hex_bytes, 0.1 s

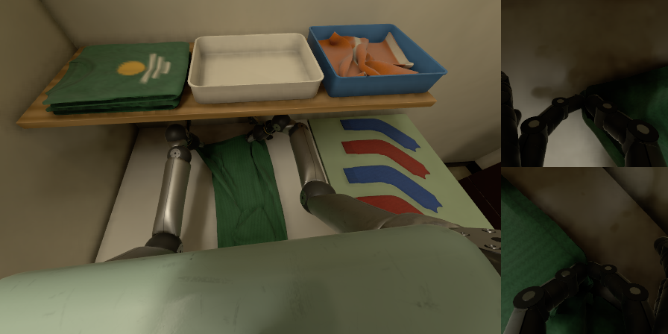R -13 672 585, -58 74 34, 44 -6 89, 0, tips 0 -5 144, 23 77 145, 0 7 148, -23 89 140. L -262 653 514, -5 87 50, 99 9 -5, 0, tips 0 10 146, 23 -84 143, 0 -7 148, -23 -77 145. Base. Head -6 59. Camera 1458, 0 86 52, 100 0 0

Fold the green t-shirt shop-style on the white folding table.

801804804800800800FFF80080080080080080080080080080080080083A8387E680780D7F4FFF800800800800800800800800800800800800800800800800800
